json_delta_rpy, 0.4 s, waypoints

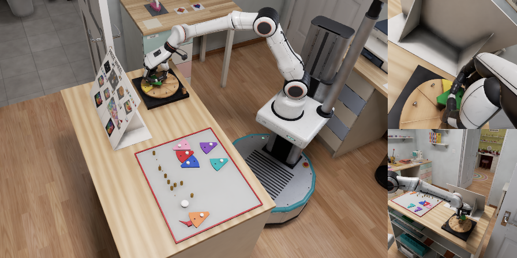R 432 -601 83, 3 -2 -100, 86 -50 3, 1, tips 24 49 154, 27 78 156, 9 64 89, -14 61 79, -31 60 72. Base. Camera 1360 394 1267, -52 -40 -75, -65 75 5

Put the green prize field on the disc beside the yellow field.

{"arm": {"position": {"x": -10.5, "y": -50.7, "z": -7.3}, "rotation": {"roll": 0.1, "pitch": -0.2, "yaw": 16.1}, "grip": 0.00, "thumb": {"thumb_x": 1.7, "thumb_y": 9.1, "thumb_z": -3.8}, "index": {"index_x": 1.3, "index_y": -8.8, "index_z": -4.6}, "middle": {"middle_x": 0.0, "middle_y": 0.0, "middle_z": -0.1}, "ring": {"ring_x": -0.4, "ring_y": -0.3, "ring_z": -0.2}, "little": {"little_x": 0.8, "little_y": -0.5, "little_z": 0.3}}}
